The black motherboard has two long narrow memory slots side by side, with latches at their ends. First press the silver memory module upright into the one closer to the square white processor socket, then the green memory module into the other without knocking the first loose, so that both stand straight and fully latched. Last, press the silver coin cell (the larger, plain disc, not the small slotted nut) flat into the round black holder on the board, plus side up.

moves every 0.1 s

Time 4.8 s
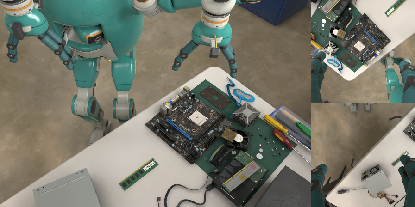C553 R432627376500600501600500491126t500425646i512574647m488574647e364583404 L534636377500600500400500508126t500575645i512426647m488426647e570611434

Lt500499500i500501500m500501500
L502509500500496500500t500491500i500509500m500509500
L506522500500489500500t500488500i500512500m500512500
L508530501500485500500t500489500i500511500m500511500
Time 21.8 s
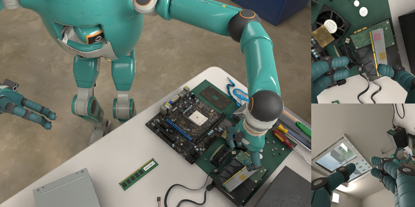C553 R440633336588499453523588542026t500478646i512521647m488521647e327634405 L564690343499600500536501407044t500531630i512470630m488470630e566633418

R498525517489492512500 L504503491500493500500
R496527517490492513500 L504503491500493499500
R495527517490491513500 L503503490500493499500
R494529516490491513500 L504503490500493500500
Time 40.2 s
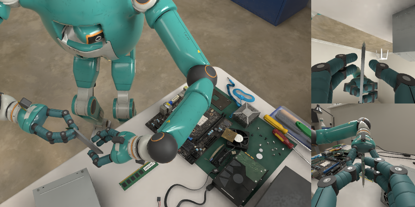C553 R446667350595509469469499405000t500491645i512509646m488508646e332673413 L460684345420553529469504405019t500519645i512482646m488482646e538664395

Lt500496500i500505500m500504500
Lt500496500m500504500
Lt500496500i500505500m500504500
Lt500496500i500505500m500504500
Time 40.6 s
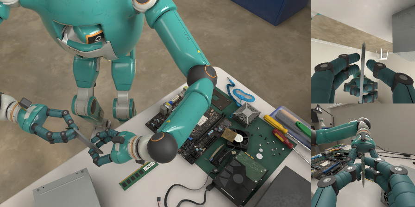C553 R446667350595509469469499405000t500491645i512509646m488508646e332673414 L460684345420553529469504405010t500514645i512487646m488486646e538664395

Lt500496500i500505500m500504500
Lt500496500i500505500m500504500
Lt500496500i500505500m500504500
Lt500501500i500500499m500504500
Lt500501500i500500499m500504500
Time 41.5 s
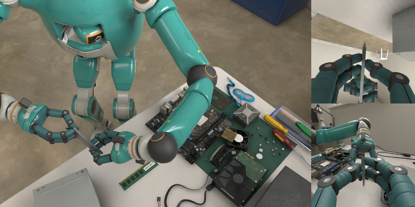C553 R446667350595509469469499405000t500491645i512509646m488508646e332673414 L460684345420553529469504405000t500509645i512492646m488492646e538664395

Li500518491
Lt500479488
hold
Li500519491
Ri500483492m500481490
Rt500511495i500491497m500490496
Rt500501500i500499500m500499500
Rt500499500i500501500m500501500
Rt500497500i500503500m500503500
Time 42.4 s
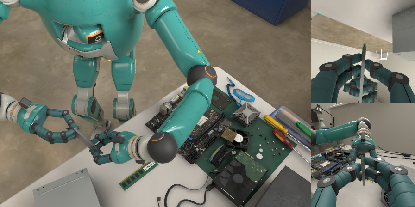C553 R446667350595509469469499405003t500490646i512510647m488509647e332673413 L460684345420553529469505405000t500509645i512492646m488492646e538664395

Rt500497499i500504499m500504499
Rt500492499i500508499m500508499
Rt500493500m500507500
Ri500505500
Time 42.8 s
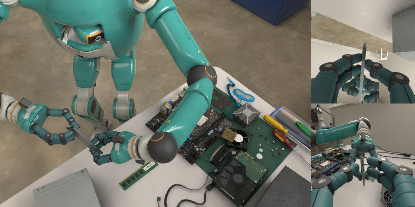C553 R446667350595509469469499405016t500483645i512516646m488516646e332673414 L460684345420553529469504405000t500509645i512492646m488492646e538664395

hold
hold
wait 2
R492499503 L508495497
R484498505e487497509 L516491496
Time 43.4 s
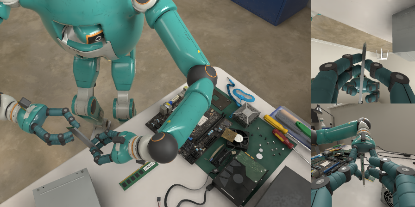C553 R444667350595509469469499405019t500481645i512518646m488518647e331673414 L461683345420553529468505405000t500509645i512492646m488492646e538664395

R477498506 L523492499500498497500
R473499507 L528496505501495494500
R467499508 L534499512502491491500
R461499507 L538502517503488489500
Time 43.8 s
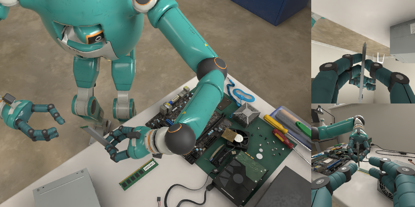C553 R432667353595509469469499405019t500481645i512518646m488518647e323673422 L473681346423559524477508403000t500509645i512492646m488492646e547660400

R458498507 L539504519503487488500
R459498507 L539505520504487487500
R475499505 L540506520504488487500
R491500502 L541505520503488487500
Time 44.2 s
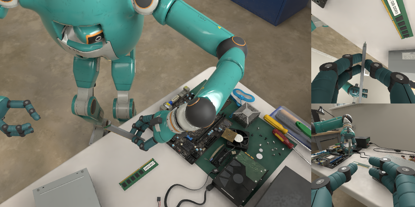C553 R417666356595509469469499405019t500481645i512518646m488518647e317674432 L491683355432572512498515401000t500509645i512492646m488492646e563651415

R500500500 L540505519503487488500
L540504519503487488500
L540504520504487487500
L539504520504488487500
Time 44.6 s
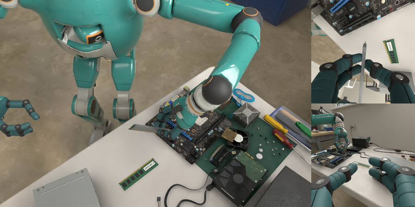C553 R416666356595508469469499405019t500481645i512518646m488518647e317675433 L509686363445583503521518404000t500509645i512492646m488492646e572635429

L535504517503489489500
L530504515503490490500
L529504515503490490500e479425510
L534505517503489489500e473431508
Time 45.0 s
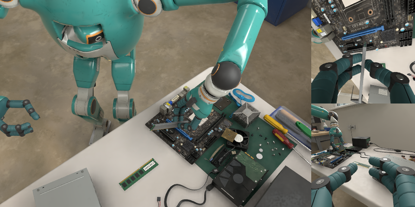C553 R417666356595508469469499405019t500481645i512518646m488518647e317675432 L524688370459591500539518410000t500509645i512492646m488492646e569607437

L540504518502487488500e476449510
L541505519503487487500
L541506519503487487500
L539508518503487487500t500480489i500520490
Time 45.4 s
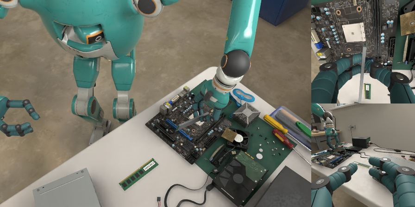C553 R417666356595508469469499405019t500481645i512518646m488518647e317675432 L542690379477597497559512420000t500509645i512492646m488492646e560589441

L534509516503488488500
L526512513503491491500
L517515508502495494500
L507518503
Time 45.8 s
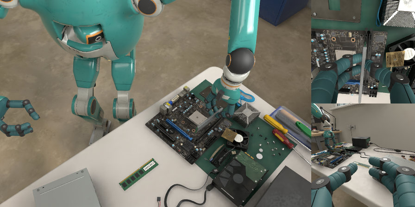C553 R417666356595508469469499405019t500481645i512518646m488518647e317675432 L554695384491600498570506429000t500509645i512493646m488492646e556586440

L501516501
L499509500
hold
hold
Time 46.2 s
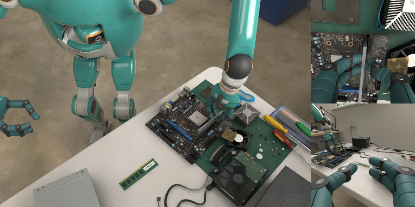C553 R417666356595508469469499405019t500481645i512518646m488518647e317675432 L554700385491600499570505429000t500509645i512493646m488492646e557588438

hold
L501501500501497499500
L502501501502495499500
hold
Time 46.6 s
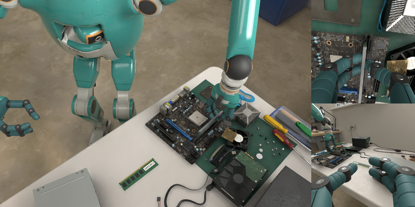C553 R416666356595508469469499405019t500481645i512518646m488518647e317675432 L555700385492600500573506432000t500509645i512493646m488492646e557588437

L500500500
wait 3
L500501500
hold
L500501500
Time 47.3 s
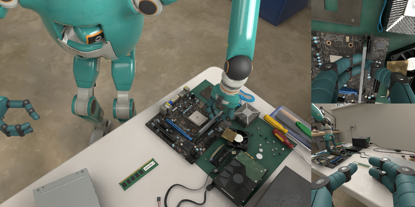C553 R417666356595508469469499405019t500481645i512518646m488518647e317675432 L555700385492600500574506432000t500509645i512493646m488492646e557588437

L500501500
L500502500
hold
L500501500
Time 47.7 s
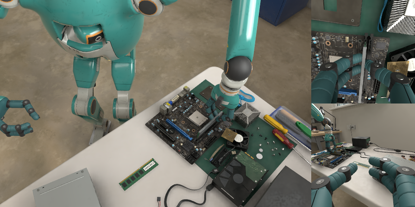C553 R417666356595508469469499405019t500481645i512518646m488518647e317675432 L555701385492600500574506432000t500509645i512493646m488492646e557588437

L500501500
hold
hold
hold
L501500501
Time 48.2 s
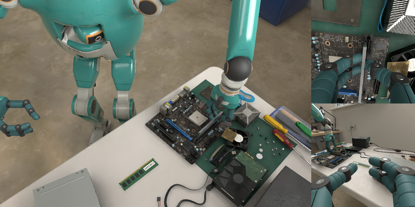C553 R417666356595508469469499405019t500481645i512518646m488518647e317675432 L555701385492600500574506432000t500509645i512493646m488492646e557589437

L502500502
hold
L500500501
L500501501501500499500
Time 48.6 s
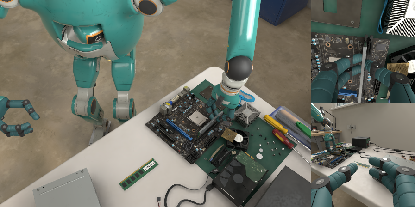C553 R417666356595508469469499405019t500481645i512518646m488518647e317675432 L555701385492600500574506432000t500509645i512493646m488492646e557588437

L500501500
L500501500502499498500
L500501500502500498500
L500501499502500498500
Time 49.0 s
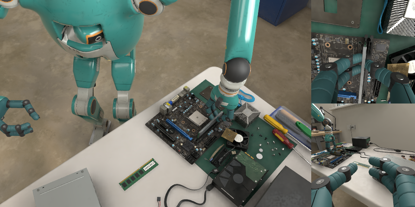C553 R416666356595508469469499405019t500481645i512518646m488518647e317675432 L555702385495600503574506433000t500509645i512493646m488492646e556588435

L499501500502500498500
L499501500t500480490i500520489
L500500499501500499500
L500500499
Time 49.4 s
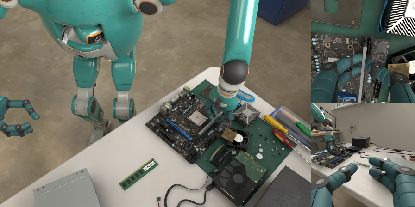C553 R417666356595508469469499405019t500481645i512518646m488518647e317675432 L555702385497600505574505433000t500509645i512493646m488492646e556589434

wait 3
L500501500
hold
L500502500
hold
L500503500
L500504500
hold
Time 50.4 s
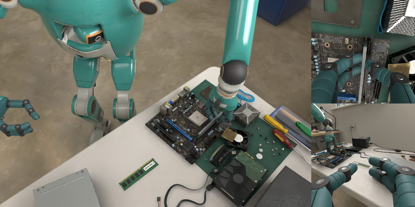C553 R416666356595508469469499405019t500481645i512518646m488518647e317675432 L555702385497600505574505433000t500509645i512493646m488492646e556589433

L500505500
L500506500
L500500500
hold
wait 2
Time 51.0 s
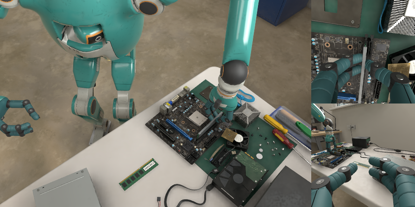C553 R416666356595508469469499405019t500481645i512518646m488518647e317675432 L555702385497600505574505433000t500510645i512493646m488492646e556589434

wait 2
Lt500484492i500516492m500512495
Lt500494497i500506497m500505498
L500500500t500501500i500499500m500499500
Lt500502500i500498500m500498500
Lt500503500i500497500m500497500
Lt500504500i500496500m500496500
Lt500508500i500492500m500493500
Lt500503500i500496500m500497500
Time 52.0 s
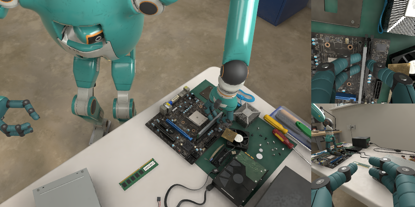C553 R417666356595508469469499405019t500481645i512518646m488518647e317675432 L555702385497600505574505433011t500515645i512488646m488487646e556589433

L500493500500502500500t500507500i500491500m500492500
L500481500500504500500t500513500i500485500m500485500
L499479500499509500500t500521500i500478500m500478500
L497487499499514500500t500526500i500474500m500474500
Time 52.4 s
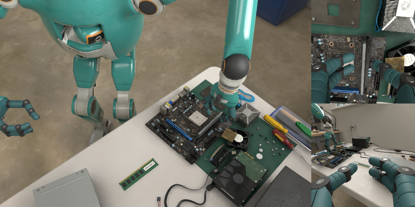C553 R416666356595508469469499405019t500481645i512518646m488518647e317675432 L554696385497600504569505428039t500529646i512473646m488473646e554586436

L497496499500517500500t500527500i500472500m500472500
L498500498499518500500t500522500i500477500m500477500
L498500498499518500500
L497500498499518500500
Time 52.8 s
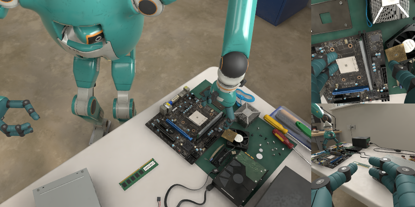C553 R417666356595508469469499405019t500481645i512518646m488518647e317675432 L553695384498600504548504412095t500557646i512445647m488445647e556586438

L497500498499518500500
L497500498499518500500
L497500498499518500500
L498500498499518500500
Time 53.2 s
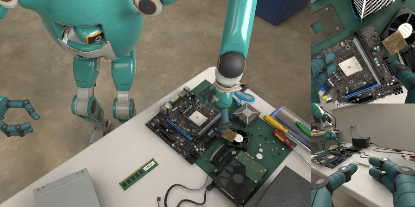C553 R417666356595508469469499405019t500481645i512518646m488518647e317675432 L552695383499600503522503402099t500558646i512443647m488443647e557588439

L498501499499518500500
L497501499499517500500
L497500498499517500500
L497500498499518500500
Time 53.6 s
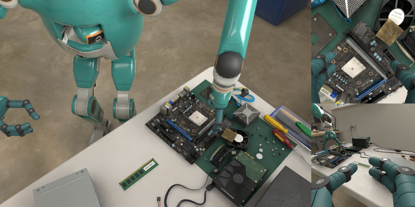C553 R417666356595508469469499405019t500481645i512518646m488518647e317675432 L551695382500600501495501400099t500558646i512443647m488443647e559589439

L497501499499518500500
L498500499499518500500
L498500498499518500500
L498500498499518500500
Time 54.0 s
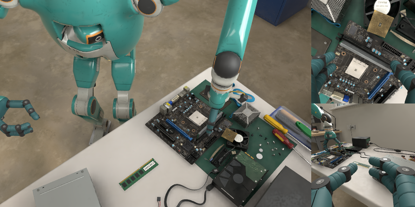C553 R416666356595508469469499405019t500481645i512518646m488518647e317675432 L550695382500600500468500405099t500558646i512443647m488443647e560591440

L497500498500517500500
L497501499500517500500
L497501499499518500500
L497500498499518500500
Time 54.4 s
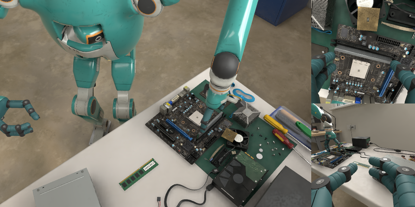C553 R417666356595508469469499405019t500481645i512518646m488518647e317675432 L549696381500600499444499417099t500558646i512443647m488443647e562593441

L498500498499513500500
hold
hold
hold
Lt500504499i500496500m500496500
